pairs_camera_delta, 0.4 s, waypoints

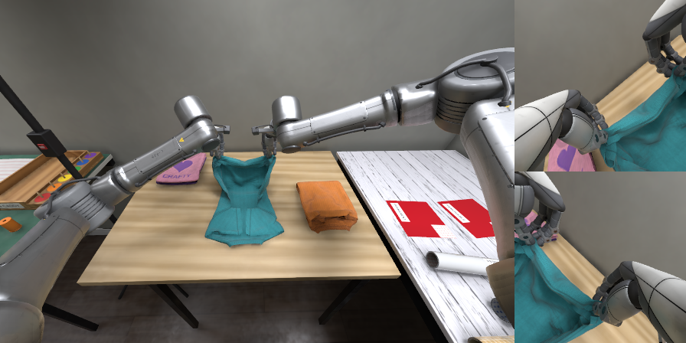R 42 -63 706, 1 77 64, -20 -63 75, 0, tips 18 47 132, 24 62 135, 7 62 134, -11 59 131. L -147 -61 702, 0 77 64, -7 64 -77, 0, tips 18 -47 132, 25 -62 135, 6 -61 135, -11 -58 131. Base. Camera 559, 0 -76 -65

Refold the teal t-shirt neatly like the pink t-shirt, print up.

R: position x=-2 y=-9 z=+84 rotation rx=-0.9 ry=+0.0 rz=-0.1 thumb thumb_x=+0 thumb_y=+10 thumb_z=-4 index index_x=-1 index_y=-8 index_z=-3 middle middle_x=+0 middle_y=-2 middle_z=-1 ring ring_x=+0 ring_y=+1 ring_z=+0 | L: position x=-2 y=-9 z=+84 rotation rx=-0.6 ry=+0.1 rz=-0.1 thumb thumb_x=+0 thumb_y=-10 thumb_z=-4 index index_x=-2 index_y=+8 index_z=-3 middle middle_x=+0 middle_y=+3 middle_z=-1 ring ring_x=+0 ring_y=+0 ring_z=+0 | base forward=+0 left=+0 turn_left=+0.0
